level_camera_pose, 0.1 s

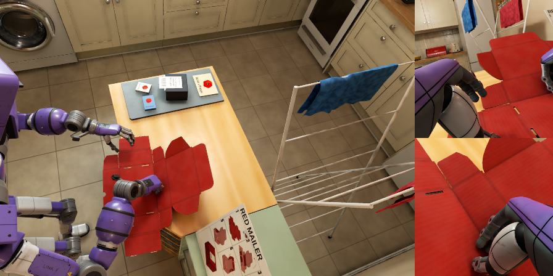R -116 1169 419, -3 100 -2, 75 3 66, 15, tips 15 30 124, 21 60 124, 4 61 125, -12 61 121. L -244 1121 596, 53 78 -35, -85 47 -24, 62, tips 15 -9 124, 21 -85 125, 4 -85 125, -12 -86 122. Base. Camera 1986, 10 86 51, 99 -11 0
R471792355497600498575503566015t500500500i500500500m500500500r500500500 L439780399553578465415547476062t500500500i500500500m500500500r500500500 B500500500

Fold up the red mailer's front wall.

R471796354497600497575505566017t500502500i500504502m500502501r499503502 L430780389557577471418555485062
